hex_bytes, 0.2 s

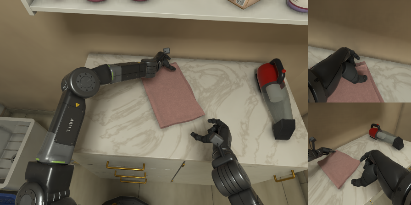R 184 604 258, -46 67 58, 78 0 62, 47, tips 15 4 124, 15 89 125, 6 43 74, -10 40 66, -21 39 60. L 101 716 670, 71 67 21, 31 -2 -95, 41, tips 15 -9 125, 15 -86 125, 6 -44 74, -10 -40 66, -21 -39 60. Camera 1631, 1 86 51, 100 -2 0

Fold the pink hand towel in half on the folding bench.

80080080080080080080980080080080080080080080080080080080080080080081884E81E7C87FB8145837FF8927F57FF78C802800800800800800800800800800
